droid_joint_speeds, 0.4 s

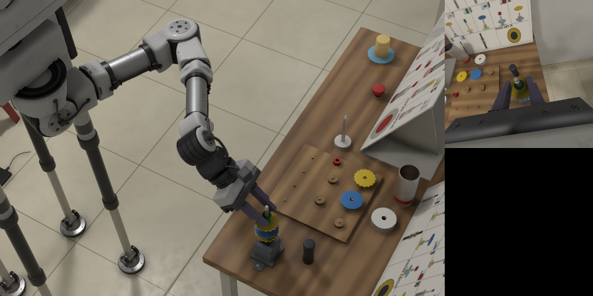R joints -77 88 83 129 128 75 -64, 760 113 170, 70 12 -70, 17 -99 0, 32. Torso joints 615. Camera 1260 -591 1528, -40 46 -79, 80 60 -5

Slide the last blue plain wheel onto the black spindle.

[-0.19, 0.11, -0.27, 0.24, -0.27, 0.16, -0.03, 0.40, 0.000]
